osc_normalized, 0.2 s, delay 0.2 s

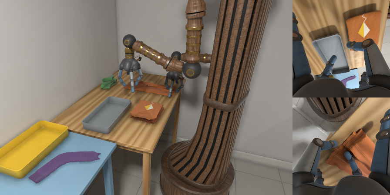R 331 -76 819, 0 0 -100, 94 34 0, 40, tips 0 -30 179, 143 0 160, 0 29 179, -140 0 163. L 419 344 993, 0 0 -100, -65 -76 0, 54, tips 0 37 179, 146 0 158, 0 -37 178, -142 0 161. Base. Camera -483 1291 1580, 55 -69 -47, -77 -63 2

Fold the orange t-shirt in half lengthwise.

[0.000, 0.000, 0.000, 0.000, 0.000, 0.000, 0.69, 0.000, 0.034, 0.000, -0.008, 0.000, 0.008, -0.001, -0.031, 0.000, 0.000, 0.000, 0.000, 0.000, 0.000, 0.000, 0.000, 0.000, 0.000, 0.44, 0.000, 0.000, 0.000, 0.000, 0.000, 0.000, 0.000, 0.000, 0.000, 0.000, 0.000, 0.000, 0.000, 0.000, 0.000]
